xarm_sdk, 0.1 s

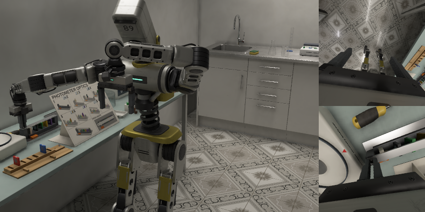R 151 -693 893, 0 0 -100, -99 16 0, 9. L 449 126 1215, 0 0 -100, 0 -100 0, 110. Base. Camera 1479 832 1639, -84 -44 -32, -46 89 0
right.set_servo_cartesian([150.9, -692.9, 892.9, -179.8, -0.1, -99.1])
right.set_gripper_position(73)
left.set_servo_cartesian([448.7, 126.3, 1215.3, 180.0, 0.0, 0.1])
left.set_gripper_position(850)
base.move(0.0, 0.0, 0.0)

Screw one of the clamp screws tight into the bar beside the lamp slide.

right.set_servo_cartesian([150.0, -693.3, 891.9, -179.8, -0.1, -87.1])
right.set_gripper_position(151)
left.set_servo_cartesian([448.5, 126.0, 1215.6, 180.0, 0.0, 0.1])
base.move(0.1, 0.0, 0.0)
